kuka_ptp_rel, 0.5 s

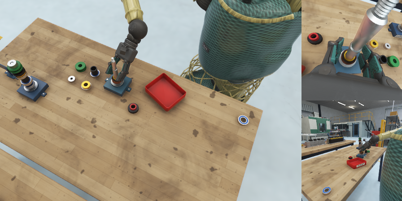R joints 118 41 67 128 54 52 78, 703 2 97, 67 36 -65, 48 -88 0, 54. Torso joints 397. Camera 805 639 966, -20 -44 -87, -92 39 1

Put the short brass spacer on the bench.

PTP_REL {A1 0.05, A2 -0.01, A3 0.00, A4 -0.12, A5 0.24, A6 -0.11, A7 -0.15}
GRIP(0.4)
